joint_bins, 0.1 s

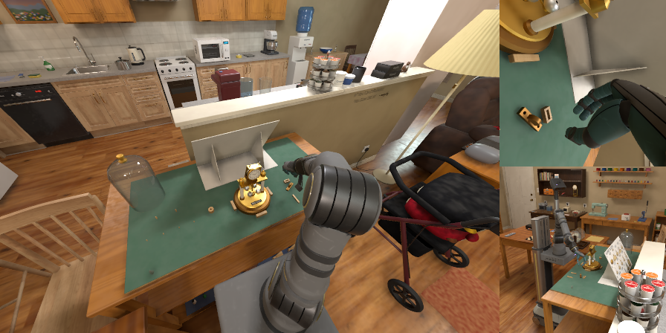R joints 51 8 12 121 62 22 -125, 442 -247 119, 18 -45 -88, 92 38 -1, 20, tips 13 23 104, 20 56 105, 6 56 105. Torso joints 531. Base. Camera 16 128 659, 68 -27 -68, -37 -93 0

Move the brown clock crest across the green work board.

129 134 129 129 140 126 112 63 128 128 128 128 128 128 128 128 128 128 128 128 128
